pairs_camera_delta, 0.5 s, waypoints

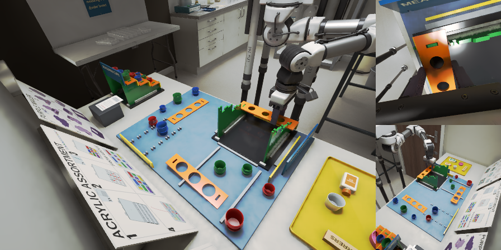R 338 -30 696, 10 75 66, -70 52 -49, 53. Base. Camera 554, -9 -75 -66

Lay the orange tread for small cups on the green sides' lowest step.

position x=+1 y=+5 z=+5 rotation rx=-0.4 ry=-0.2 rz=+0.3 grip=+10 | base forward=+0 left=+0 turn_left=+0.0
